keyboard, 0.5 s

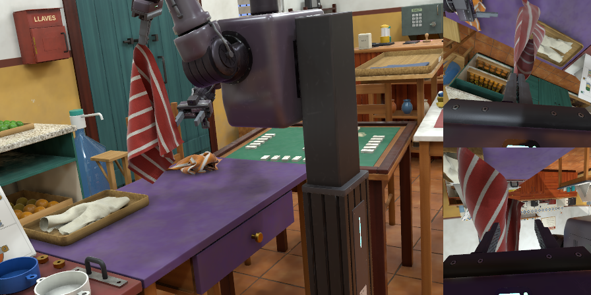R -148 317 1674, -27 26 -93, 96 1 -28, 59. L -235 38 1565, -31 93 22, -29 13 -95, 1. Base. Camera 1341, -3 24 97, 99 11 0

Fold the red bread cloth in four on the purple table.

R> d1 f2 s7 e2 L> x1
